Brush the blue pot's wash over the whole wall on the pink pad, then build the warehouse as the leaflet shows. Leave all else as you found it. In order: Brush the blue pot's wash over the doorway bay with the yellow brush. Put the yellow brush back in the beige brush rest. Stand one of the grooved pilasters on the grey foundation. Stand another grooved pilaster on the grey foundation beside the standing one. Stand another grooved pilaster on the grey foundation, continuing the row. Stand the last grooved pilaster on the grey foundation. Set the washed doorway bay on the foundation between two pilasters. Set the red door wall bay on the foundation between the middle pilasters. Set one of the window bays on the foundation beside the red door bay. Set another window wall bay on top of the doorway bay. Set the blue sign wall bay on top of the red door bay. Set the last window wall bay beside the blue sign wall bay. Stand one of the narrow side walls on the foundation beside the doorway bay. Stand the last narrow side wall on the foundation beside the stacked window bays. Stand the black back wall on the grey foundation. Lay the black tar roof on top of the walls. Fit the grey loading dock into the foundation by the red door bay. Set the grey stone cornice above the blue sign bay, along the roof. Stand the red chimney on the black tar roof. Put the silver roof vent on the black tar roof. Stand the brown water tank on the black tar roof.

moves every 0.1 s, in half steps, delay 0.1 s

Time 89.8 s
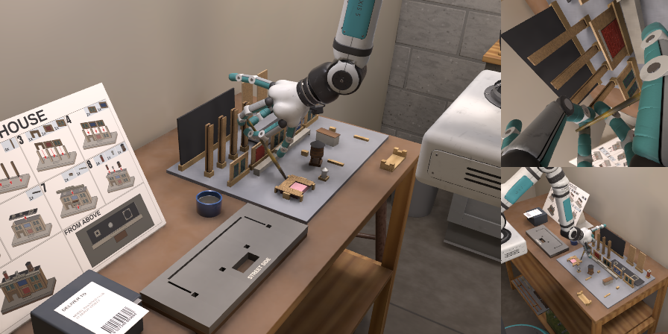C530 R501638545427561531462501408021t500510633i602467638m513518647r487518646l398467638e562501509

Rm502502500r498503500
Rm502502500
hold
hold
hold
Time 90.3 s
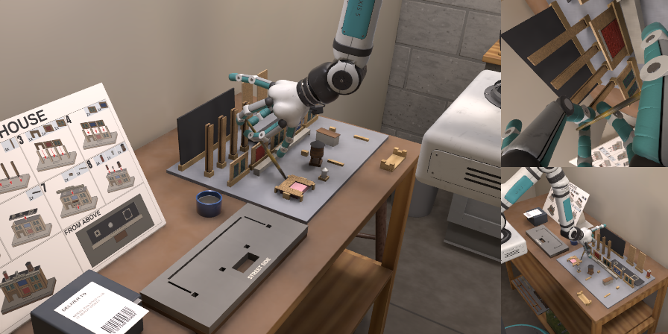C530 R501638545427561531462501408026t500510633i602467638m516521647r485521646l398467638e562501509

hold
hold
hold
Rm502503500r498503500
hold
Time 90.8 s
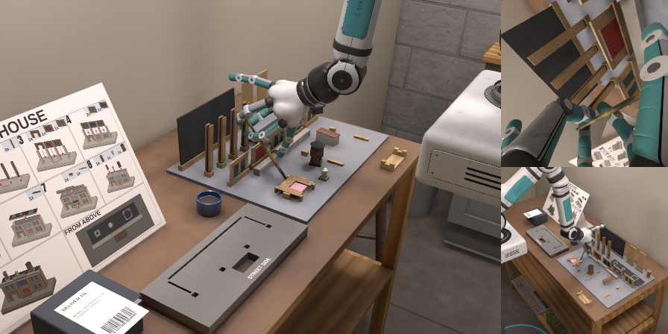C530 R501638545427561531462501408026t500510633i602467638m516522647r485522646l398467638e562501509

Rm502503500r497503500
hold
hold
hold
hold
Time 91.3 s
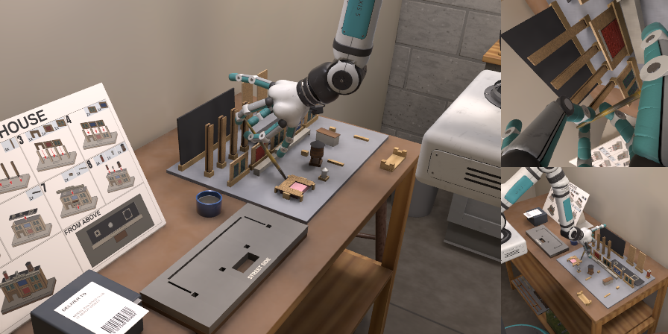C530 R501638545427561531462501408031t500510633i602467638m518524647r482525646l398467638e562501509

hold
hold
Rm498498501r502498501
Rt500500501
hold
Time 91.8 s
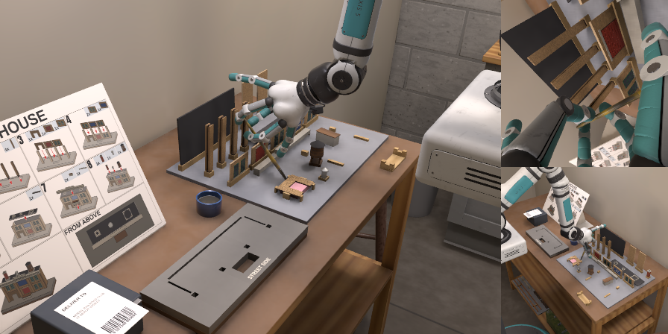C530 R501638545427561531462501408030t500510633i602467638m517524647r483524647l398467638e562501509

Rm498497500r502498500
Rm498497500r502497500
Rt500499500m497496499
Rt500498501r502497500
Rt500499501m498497499r502496499
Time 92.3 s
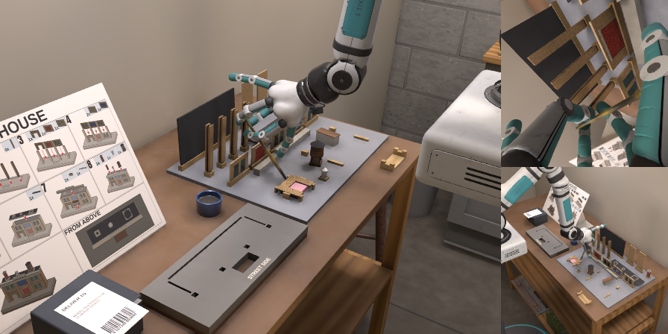C530 R501638545427561531462501408023t500509634i602467638m514520647r485521647l398467638e562501509

Rt500501500r502497499
hold
Rt500501499
hold
R503500500
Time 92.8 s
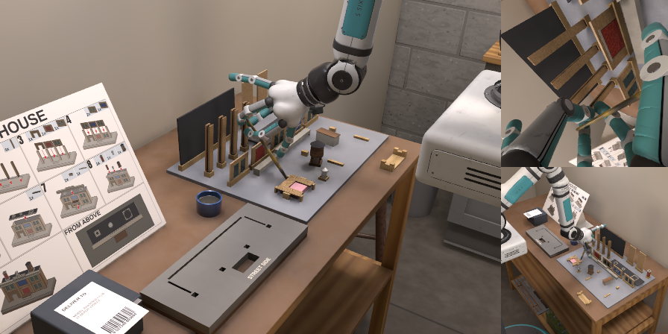C530 R501638545427561531462501408020t500510634i602467638m513518647r487518647l398467638e562501509

R501502498501498498500t500500499
R500504500502496497500
R497506500502496494500
R496510499500496493500t500501500
R492512494499494492500
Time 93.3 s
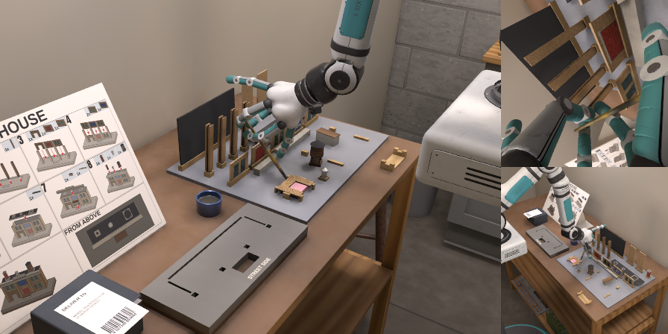C530 R500640545428563529465503407020t500510633i602467638m513518647r487518647l398467638e561501509

R490512493498492489500
R489508492500490490500
R490506490502488491500
R492506487502488491500
R492504487502490491500
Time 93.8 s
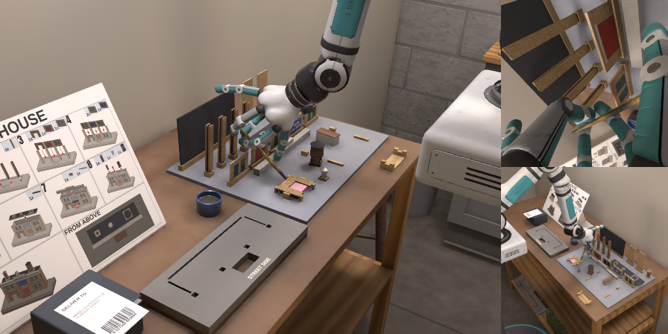C530 R497643542432570523474506404021t500511633i602467638m513518647r487518647l398467638e559501508

R492502487503490492500
R495502486503488492500
R495502486503488492500
R495502486503488492500
R496504485503488492500
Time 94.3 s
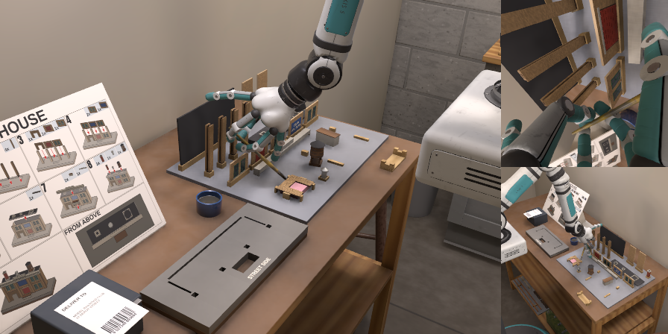C530 R494644538435574518485511402021t500511633i602467638m513518647r487518647l398467638e558501506

R495504486503490492500
R495504486503490492500
R496502485503490492500
R496504485504490491500
R496504485504488491500
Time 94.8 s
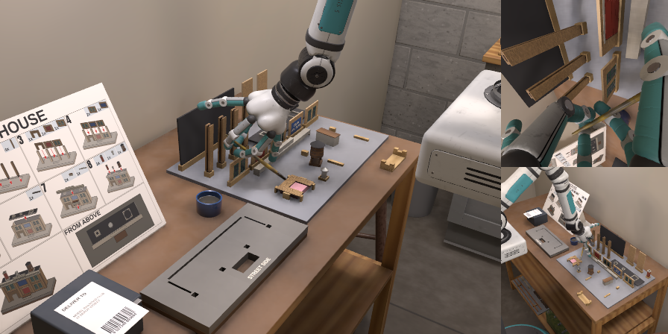C530 R493646534440579514496515401021t500511633i602467638m513518647r487518647l398467638e556501504

R498504486503488492500
R498504486503490492500
R498504486505490494500
R498504486506490492500
R498504486504490491500
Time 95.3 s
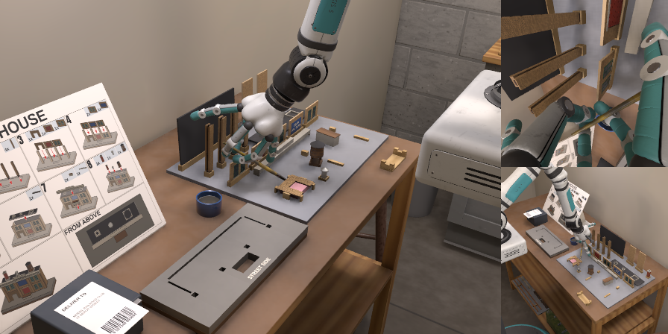C530 R492648530445582512507519402021t500511633i602467638m513518647r487518647l398467638e554501501

R499504487504490491500
R499506487504490491500
R499506487504490491500
R499506487504492491500
R499506487504492491500
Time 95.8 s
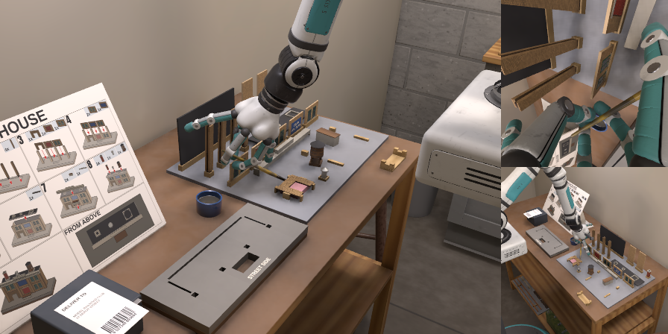C530 R491650527451587511518522404021t500511633i602467638m513518647r487518647l398467638e552501499

R499508487504490491500
R501508488504490491500
R501508488504492491500
R501508488505492489500
R501508488505492489500
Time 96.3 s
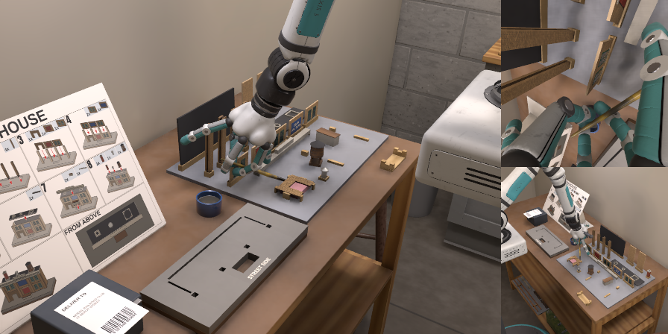C530 R491653524459591511528524407021t500511633i602467638m513518647r487518647l398467638e550502496

R501508488504492491500
R501508488504492491500
R503508490505492489500
R503510490507492490500
R503510490507492490500
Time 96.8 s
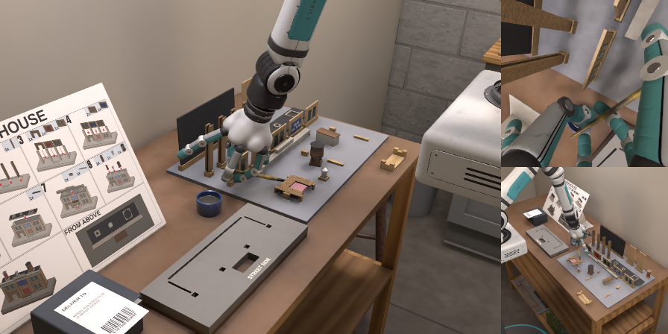C530 R490655521467594512538525411021t500511633i602467638m513518647r487518647l398467638e547503493

R503510490505494489500
R504510491505494489500
R504510491504492491500
R504510491504492491500
R504510491504494491500
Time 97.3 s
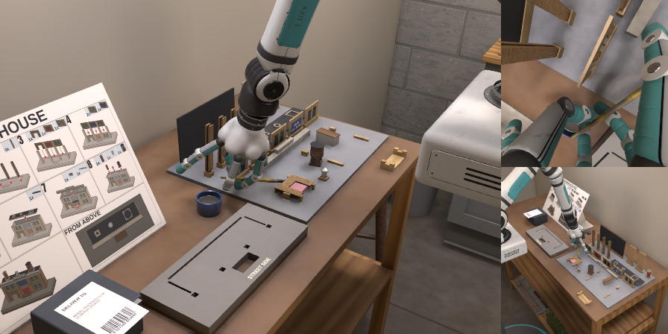C530 R491659518476596515546525415021t500511633i602467638m513518647r487518647l398467638e543505491

R503510492503494492500
R504508495502496494500
R502506497502498497500
hold
R503500500
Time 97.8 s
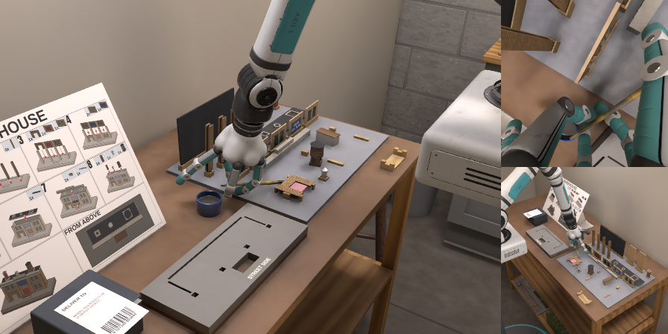C530 R491661517480597517550525417021t500511633i602467638m513518647r487518647l398467638e541507489

R504500501500500500500
hold
R503498500
hold
hold
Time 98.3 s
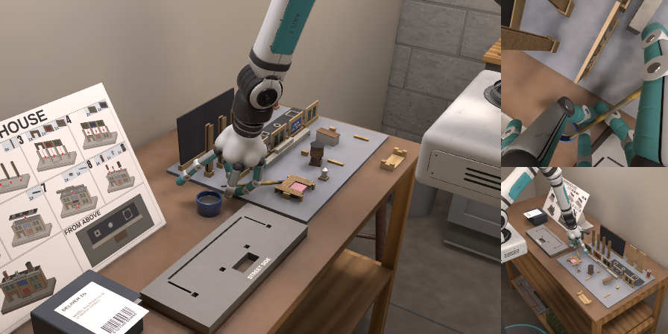C530 R491661517480597517550525417021t500511633i602467638m513518647r487518647l398467638e541507489

Rm498498500r502498500
hold
Rm498498500r502498500
Rm498497500r502498500
Rr502497500
